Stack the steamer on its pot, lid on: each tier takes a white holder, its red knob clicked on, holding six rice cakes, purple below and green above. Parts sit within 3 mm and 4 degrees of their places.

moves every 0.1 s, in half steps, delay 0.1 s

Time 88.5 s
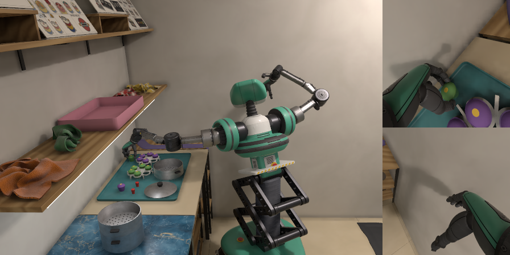C518 R624632815500600500459500591096t515488623i521606624m504606625r487607622l472604602e698626754 L378708760500600500591500459041t515482625i524427626m506426625r490460566l479461560e459659690

L500496500t500499500i500502500m500501500
L500480500t501493499i499503499m500501499r500500499l500500499
L503458497t501487497i499505498m500503498r500500497l501500497
L511440483500502500500t502484497i499507498m500506498
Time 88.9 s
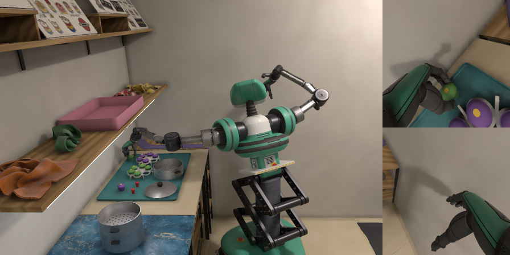C518 R624632815500600500459500591096t515488623i521606624m504606625r487607622l472604602e698626755 L378705760500600500591500459039t515482625i524428626m506428625r490460566l479461559e459659690

L520436463500504500500t501486497i499508498r500500497l501499497
L533456438500506500500t501487498i499509499m500507499r500500497l501500497
L545484418500506500500r500500497
L550500410501506498500t501488498r500500497l500500498
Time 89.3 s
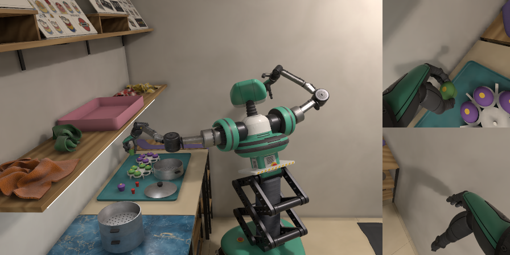C518 R624632815500600500459500591096t515488623i521606624m504606625r487607622l472604602e698626754 L383694751499600500590501456034t515478624i524430626m506429625r490460562l479461555e460656679

L551502408501508498500
L551500408501508498500t501487497i499508498r500499497l500499498
L550500410499508497500e547482406
L550500410499508497500e550486416
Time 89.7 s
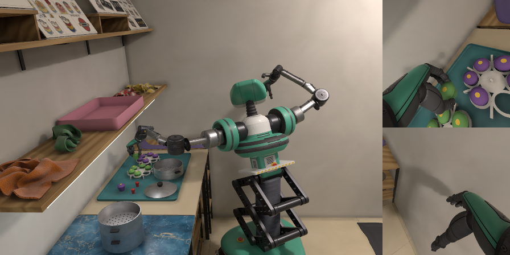C518 R624632815500600500459500591096t515488623i521606624m504606625r487607622l472604602e698626754 L394694731498600500588501452034t515479624i524430626m506430625r490460559l479460553e467651655

L550502410501508498500r500499498l500499499e557486419
L551502408501508498500e565486421
L550504410499508497500
L545510418499508497500r499499499l500499499
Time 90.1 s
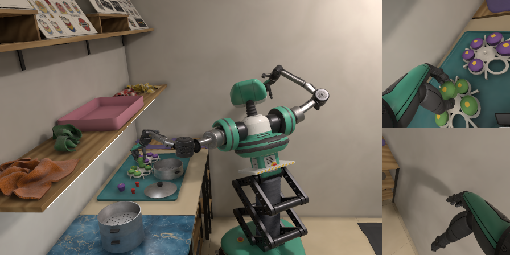C518 R624632815500600500459500591096t515488623i521606624m504606625r487607622l472604602e698626754 L404695712498600500585501447034t515479624i524431626m506430625r490459557l479459552e479648637

L539520429
L525530456501504498500
L511534481
L502524494
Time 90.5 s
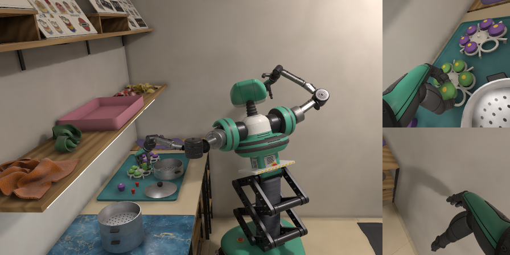C518 R624632815500600500459500591096t515488623i521606624m504606625r487607622l472604602e698626755 L412699700499600500582501443034t515479624i524431626m506430625r490458556l478458551e491646627

hold
L500500500
hold
L500500500
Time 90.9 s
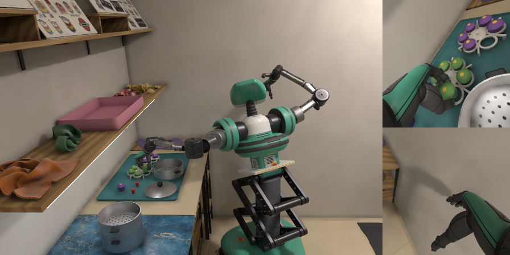C518 R624632815500600500459500591096t515488623i521606624m504606625r487607622l472604602e698626755 L412702700500600500582500443034t515479624i524431626m506430625r490458556l478458551e491646627

L502510501
L504520499501498498500e500508500
L503524499
L500522500t501490499i499505499m500504499r500499500
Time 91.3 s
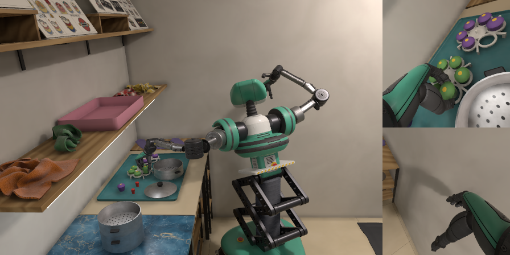C518 R624632815500600500459500591096t515488623i521606624m504606625r487607622l472604602e698626755 L412705700500600500583500444034t515479624i524431626m506430625r490458556l478458551e491647627

L500514500t500497500i500502500m500501500
L500508500t500501500i500499500m500499500r500501500
Lt500501500i500499500r500501500
Lt500501500i500498500m500498500
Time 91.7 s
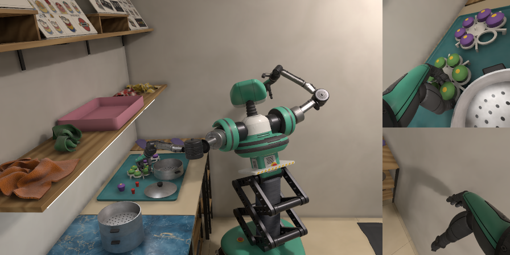C518 R624632815500600500459500591096t515488623i521606624m504606625r487607622l472604602e698626754 L412707700500600500583500444037t515481624i525429626m506428625r490458556l478458551e491648627

Lt500502500i500498500m500497500
L501494498t500505500i500493500m500494500r500500501l500501501
L499476496t500506500i499492500m500493500r500502503
L493460489t500501500i499497500m500499500r500501506l501502505
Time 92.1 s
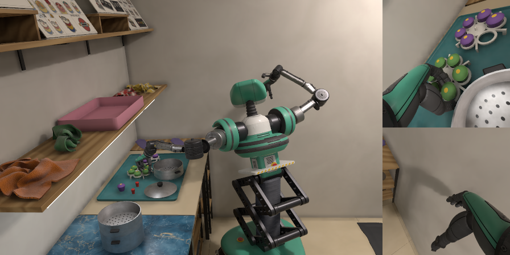C518 R624632815500600500459500591096t515488623i521606624m504606625r487607622l472604602e698626754 L412707700500600500583500444045t514484624i525424626m506424625r490459557l478459551e491647627

L473460463t501503500i499497500m500497500r500501504l500501504
L453472432t501501500r500500503l500501503
L442486415t500502500i500497499m500497500r500500502l500500502e501514498
L437496409t500501500m500498500r500500502e496522501
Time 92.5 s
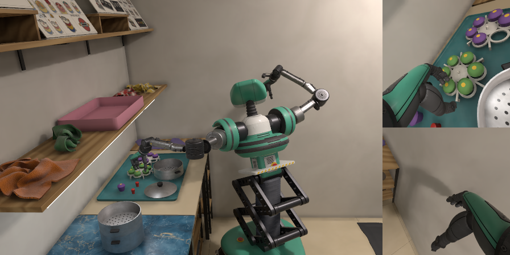C518 R624632815500600500459500591096t515488623i521606624m504606625r487607622l472604602e698626755 L405699690500600500583500444052t515487624i524420626m506420625r490460562l478460556e492647626

L437500409t500502500i500498500r500500502l501500502e490520505
L437500409i500498500m500498500r500500502e483516511
L439500410r500500502l500500502e477516517
L442500413t500501500r500500502l500500502
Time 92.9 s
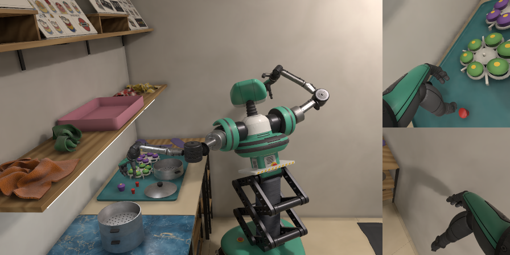C518 R624632815500600500459500591096t515488623i521606624m504606625r487607622l472604602e698626754 L392699670501600501583500444055t515488624i524418625m506418625r490460564l479461558e490651627

L454502432
L468504452
L484502475
L495500492497500501500
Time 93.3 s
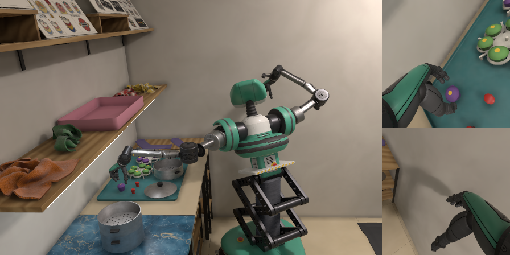C518 R624632815500600500459500591096t515488623i521606624m504606625r487607622l472604602e698626754 L383700657501600501583500444056t515489624i524417625m506418625r490460566l478461559e485654632

hold
hold
L500512500
L497526501499500502500
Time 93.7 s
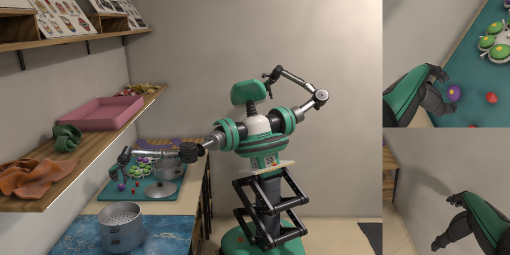C518 R624632815500600500459500591096t515488623i521606624m504606625r487607622l472604602e698626755 L383700657500600500583500444056t515489624i524417625m506417625r490460566l478461560e484654632

L497534501
L499530502t500497500i500503500m500503500
L500518500t500495500i500505500m500505500
L500508500t500495500i500505500m500505500
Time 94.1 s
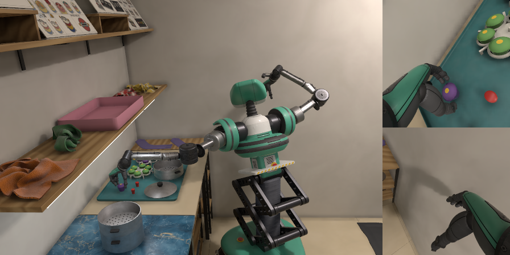C518 R624632815500600500459500591096t515488623i521606624m504606625r487607622l472604602e698626755 L383707657500600500583500444054t515488624i524419625m506419625r490460566l478461560e484656632

Lt500496500i500505500m500505500
Lt500496500i500505500m500505500
Lt500496500i500505500m500505500
Lt500496500i500504500m500505500
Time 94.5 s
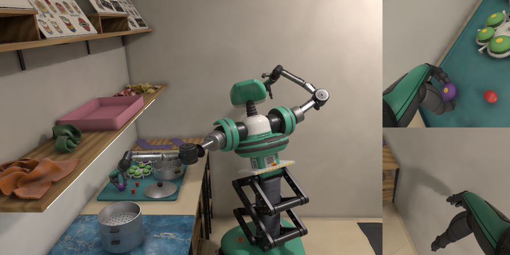C518 R624632815500600500459500591096t515488623i521606624m504606625r487607622l472604602e698626754 L383707657500600500583500444042t515483624i524425625m506426625r490460566l478461560e484656632

Lt500501500i500504500m500505500
L500496500t500499500i500499500m500501500
L501478498t500493499i500501500m500502499r500500499
L503458503t501486498i499504499m500503498r500500497l501500497
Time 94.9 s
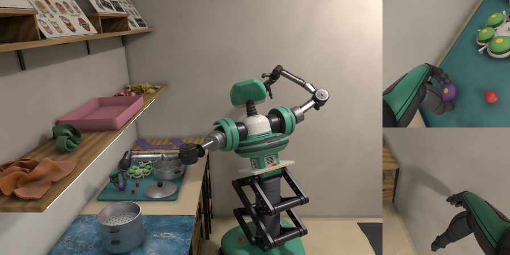C518 R624632815500600500459500591096t515488623i521606624m504606625r487607622l472604602e698626754 L382707657500600500583500444040t515483625i524428625m506428626r490460566l478461560e484656632

L511442523t501484497i499507499m500507498
L521438548r500500497
L530460575i499508499m500509498r500500497l501500498
L535486591l500500498
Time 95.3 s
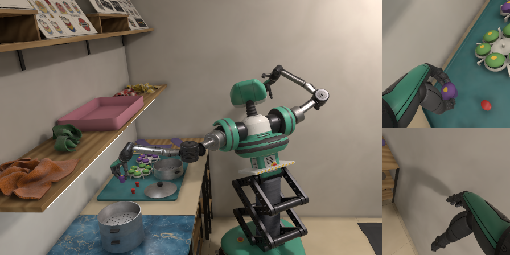C518 R624632815500600500459500591096t515488623i521606624m504606625r487607622l472604602e698626754 L385695664499600500583500444037t515480624i524428625m507428625r490460563l479461557e485652631

L538498599r500500497l500500498
L540500600m499508498r500500497l500500498
L540500600e497494503
L540500600r500499498l500499498
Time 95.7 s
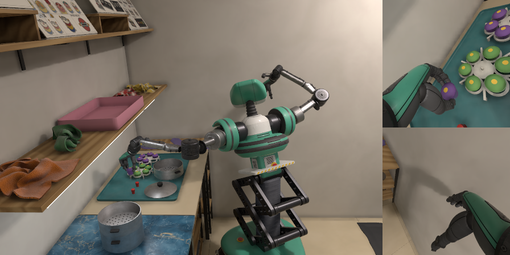C518 R624632815500600500459500591096t515488623i521606624m504606625r487607622l472604602e698626754 L393695685499600499583500444037t515480624i523429625m506428625r490460559l479460554e487649630

L540500600
L540500600
L540500602t500485497r500499499l500499499
L538498599
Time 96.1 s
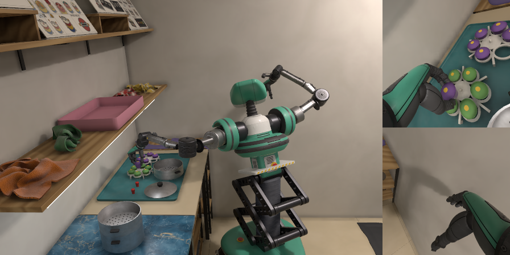C518 R624632815500600500459500591096t515488623i521606624m504606625r487607622l472604602e698626754 L402695707499600499583500444037t515480624i523429625m506429625r490459558l478459552e483647633

L539500597
L541500598r499499499l500499499
L540500600e462516546
L538500599
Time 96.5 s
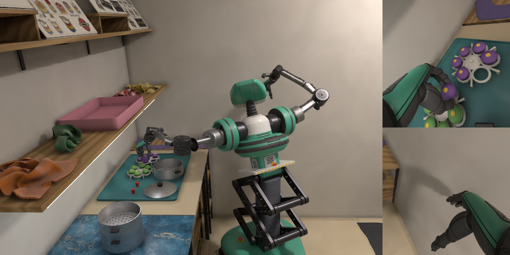C518 R624632815500600500459500591096t515488623i521606624m504606625r487607622l472604602e698626754 L410695728500600499583500444037t515480624i523429625m506428625r490458557l478458551e476647641

L535508591
L531520577
L521532548
L510536521
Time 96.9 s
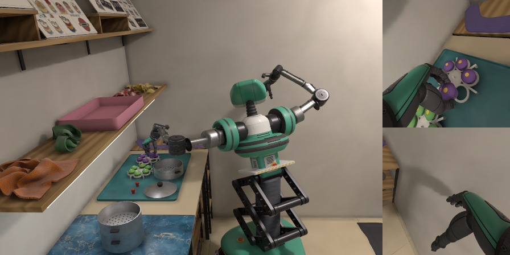C518 R624632815500600500459500591096t515488623i521606624m504606625r487607622l472604602e698626754 L417698746500600499583500444037t515480624i523429625m506428625r490458556l478458551e468650652

L503524503
hold
hold
hold
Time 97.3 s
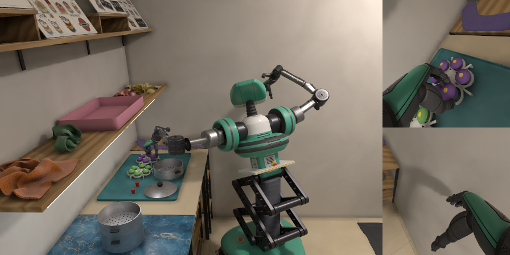C518 R624632815500600500459500591096t515488623i521606624m504606625r487607622l472604602e698626754 L417702747499600499583500444037t515480624i523429625m506428625r490458556l478458551e467651654

L501508498503500499500
L503518497
L503522499
L500520500t501489498i500505499m500506498r500499500
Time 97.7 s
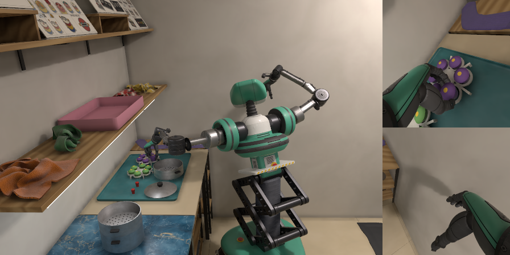C518 R624632815500600500459500591096t515488623i521606624m504606625r487607622l472604602e698626754 L418705747500600500583500444037t515480624i523429625m506428625r490458556l478458551e468651653

L500514500t500496500i500502500m500502500
Lt500501500i500499500m500499500r500501500
Lt500501500i500498500m500499500r500501500
L501500498t500501500i500498500m500498500
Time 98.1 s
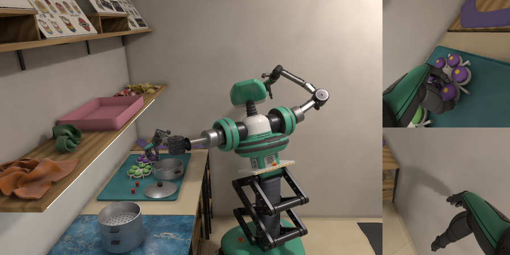C518 R624632815500600500459500591096t515488623i521606624m504606625r487607622l472604602e698626754 L418707747500600500583500444040t515482624i524428626m506427626r490458556l478458551e468651653

Lt500502500i500498500m500498500
L500496500t500505500i500494500m500493500r500500501l500501501
L500480500i500494500r500502503l500500503
L500458500t500502500r500501506l500501504
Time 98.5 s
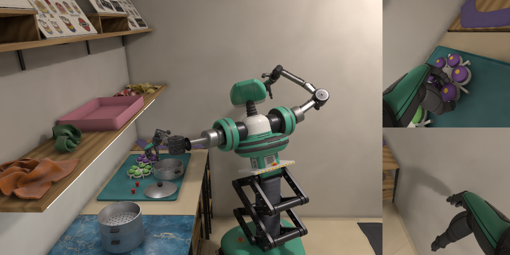C518 R624632815500600500459500591096t515488623i521606624m504606625r487607622l472604602e698626754 L418707747500600500583500444048t515485624i524423626m506422626r490459557l478458551e468651653

L500432500r500501504l501502506
L499416497r500500503
L499426497r500500502l500500502
L500448500r500500502l500500502
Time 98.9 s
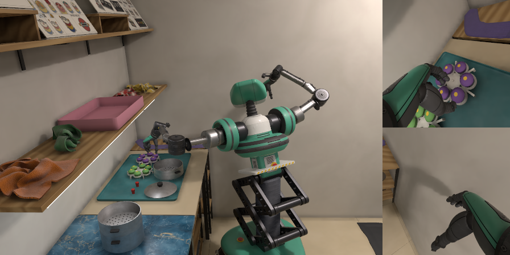C518 R624632815500600500459500591096t515488623i521606624m504606625r487607622l472604602e698626754 L418692747500600501583501444051t514486624i524420626m506420626r490460562l478460558e468650653

L501474503r500500502
Lr500500502
L500498500r500500502
Ll501501501
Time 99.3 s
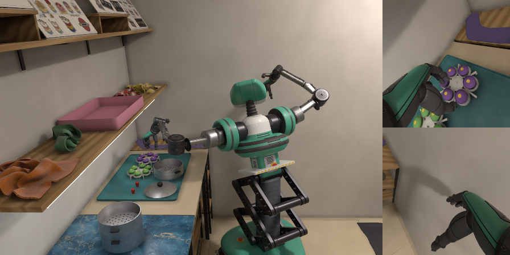C518 R624632815500600500459500591096t515488623i521606624m504606625r487607622l472604602e698626754 L418687747500600500583500444051t514486624i524420626m506420626r490460565l478460559e467650654

B500500501
B498503509
B495507523
B492512539
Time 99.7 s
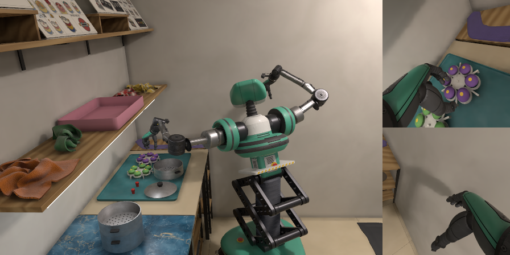C518 R622632816500600500457500590096t515488623i521606624m504606625r487607622l472604602e697626755 L417687743500600500584500445051t515486624i524420626m506420626r490460566l479461560e467650652

B489517553
B487520563
B486521568
B485521569
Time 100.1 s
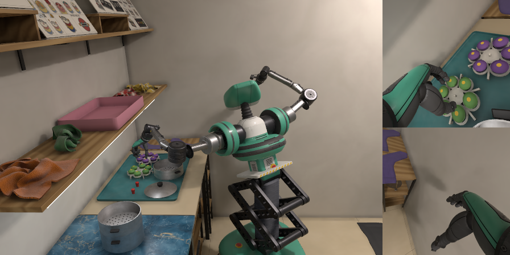C518 R595632810500600500443500582096t515488623i521606624m504606625r487607622l472604602e681626763 L405688705500600500592500460051t515486624i524420626m506420626r490460566l479461560e470650627

B486520565
B488517557
B491514545
B494510530
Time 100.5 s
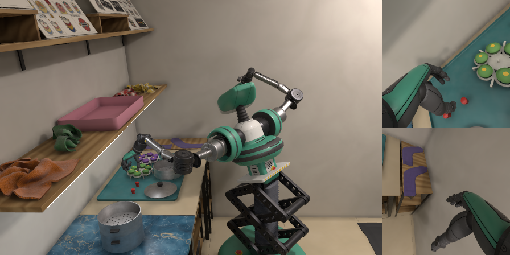C518 R568632799500600500429500570096t515488623i521606624m504606625r487607622l472604602e660626769 L400688662500600501597500477051t514486624i524420626m506420626r490460566l479461560e479650596

hold
hold
hold
hold
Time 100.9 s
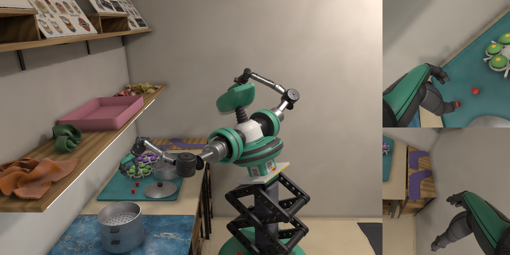C518 R563632797500600500427500568096t515488623i521606624m504606625r487607622l472604602e654626770 L400687654500600501598500481051t515486624i524420626m506420626r490460566l479461560e482650587

hold
L502498505500504500500t501499500i500501500m500501500
L505500515500508500500t501494500i500503500m500503499r500499499l500500499
L509520527500516500500t500498500r500499500
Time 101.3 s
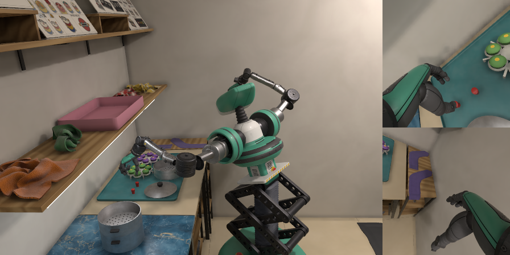C518 R563632797500600500427500568096t515488623i521606624m504606625r487607622l472604602e654626770 L400687655500600500598500479051t515486624i524421626m506420626r490460566l479461560e482650587

L513542535500522500500t500495500i500506500m500505500
L514554537500524500500t500496500i500506500m500505500r500500501
L514552537500524500500i500506500
L509540527500518500500t500496500m500505500
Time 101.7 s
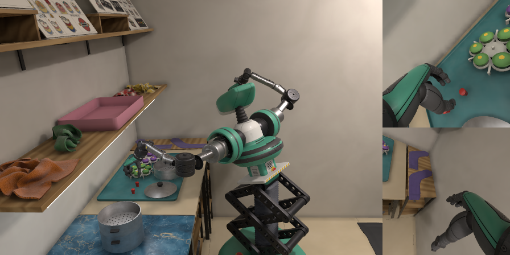C518 R563632797500600500427500568096t515488623i521606624m504606625r487607622l472604602e654626770 L402696662500600500593500464039t515480625i524427626m506426625r490460566l479461559e481651588

L507530515500510500500t500497499i500503499m500502499
L502516505t500499500i500501500m500501500
Lt500497500i500501500m500501500
Lt500493499i500503500m500503500r500500498l500500499
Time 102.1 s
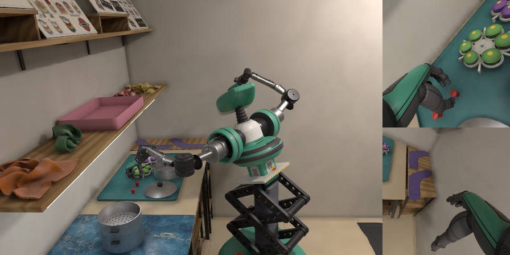C518 R563632797500600500427500568096t515488623i521606624m504606625r487607622l472604602e654626770 L403702665500600500590500457033t515477624i524431625m506428625r490460566l479461559e480651589

Lt500499500i500500499m501500500r500501500l500500501
Lt500502500i500498500m501500500r500500501l500500501
Lr500500501
L503506499
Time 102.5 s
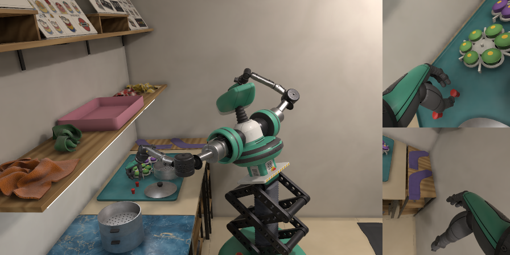C518 R563632797500600500427500568096t515488623i521606624m504606625r487607622l472604602e654626770 L403702665500600500591500457031t515476624i524430625m507430625r490460566l478461560e480651589

L503516499
L503526499
L500526500
L500522500t500495500i500505500m500504500
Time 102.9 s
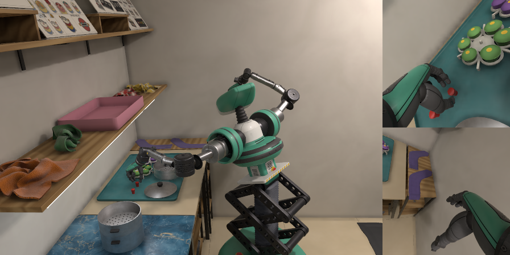C518 R563632797500600500427500568096t515488623i521606624m504606625r487607622l472604602e654626770 L404706665500600500591500458032t515477624i524430625m507430625r490460566l478461560e480651589

L500512500
L501504498i500505500m500504500
L500500500t500496500i500505500m500504500
Li500505500m500504500
